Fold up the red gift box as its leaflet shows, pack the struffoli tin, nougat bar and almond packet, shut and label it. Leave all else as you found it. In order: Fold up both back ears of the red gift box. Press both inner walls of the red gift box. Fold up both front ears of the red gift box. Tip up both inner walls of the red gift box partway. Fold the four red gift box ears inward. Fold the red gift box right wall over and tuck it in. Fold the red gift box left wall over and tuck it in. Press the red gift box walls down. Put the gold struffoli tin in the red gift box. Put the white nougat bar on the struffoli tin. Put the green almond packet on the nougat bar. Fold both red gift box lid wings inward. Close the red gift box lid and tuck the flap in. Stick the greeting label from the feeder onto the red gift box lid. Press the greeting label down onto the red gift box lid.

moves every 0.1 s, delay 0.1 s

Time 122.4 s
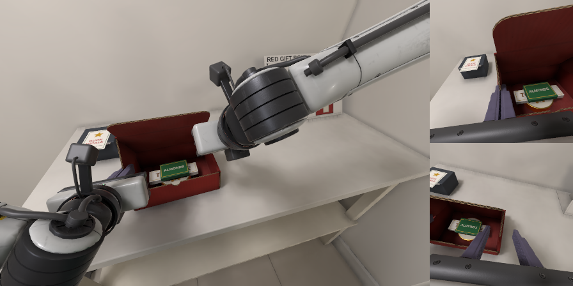C539 R499567331479574564594498534058e583490295 L444577320475549584596501528002e399502261 E484539

R524474511493477488500
R516473511493473487500
R508473511493471485500
R502472509492468484500
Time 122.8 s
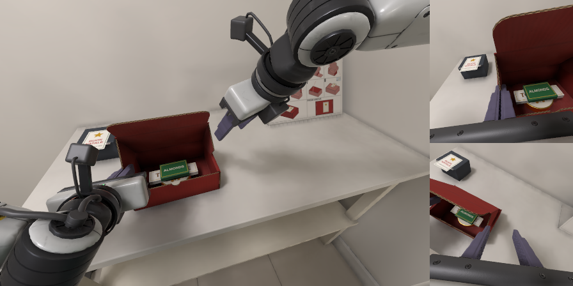C539 R509553335472585546573488567058e601496290 L444577320475549584596501528002e399502261 E484539

R495471507491466483500
R486474504492465482500
R476477502492465483500
R468480500492467484500
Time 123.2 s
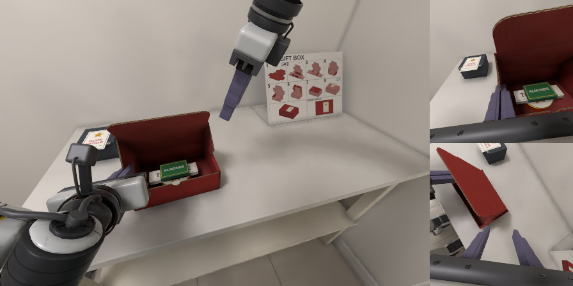C539 R506543337477595523533485593058e590494295 L444577320475549584596501528002e399502261 E484539

R461485496493471486500e428489512
R453490491495476488500e427492504
R449495488497482491500e429498499
R446500485498488494500e434503495
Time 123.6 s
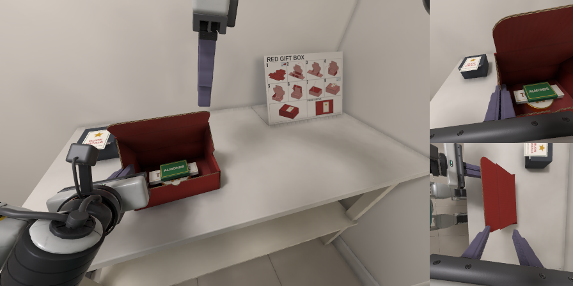C539 R490536335493600504487495599058e559490301 L444577320475549584596501528002e399502261 E484539

R449505484498492496500e441506491
R462512486498495498500
R477518489498497499500
R491523491498498499500
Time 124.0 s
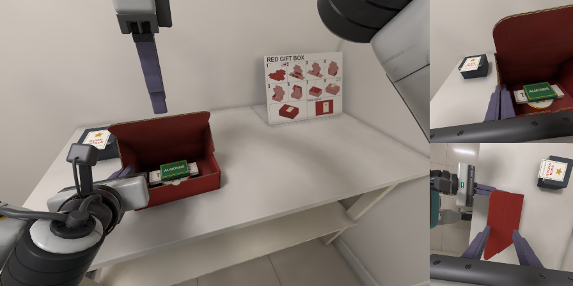C539 R469538328500600499472501596058e534493298 L444577320475549584596501528002e399502261 E484539

R496529493498500500500
R498533496500501501500
R499535500504502502500e517503508
R500531504508501503500e518498505
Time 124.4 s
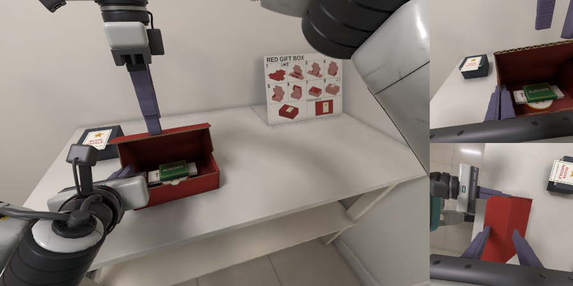C539 R467548323502600495470505595058e534497301 L444577320474548584596501529002e399502261 E484539

R499528509508501503500
R497525513501501501500
R496521515494501498500
R496519515490501497500
